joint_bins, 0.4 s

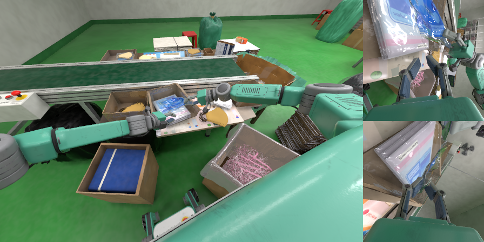R joints 55 60 102 92 -47 -21 13, 594 -289 755, 53 72 -45, 16 44 88, 3. L joints 75 7 72 82 31 12 140, 525 -176 744, 30 -82 -49, 16 -47 87, 16. Torso joints 235. Base. Head -25 50. Camera 114 -36 1234, 58 -27 -77, -42 -91 0

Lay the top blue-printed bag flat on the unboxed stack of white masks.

128 128 128 128 128 128 128 0 128 128 128 128 128 128 128 0 128 128 128 128 128 128
